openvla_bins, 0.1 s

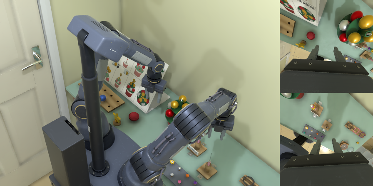R 317 180 1558, -2 71 70, 97 17 -14, 40. L 66 25 1814, -1 71 70, 89 33 -32, 51. Base. Camera 1497, 2 -71 -70

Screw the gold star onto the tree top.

128 128 128 128 128 128 92 119 128 129 128 118 118 119 128 128 128
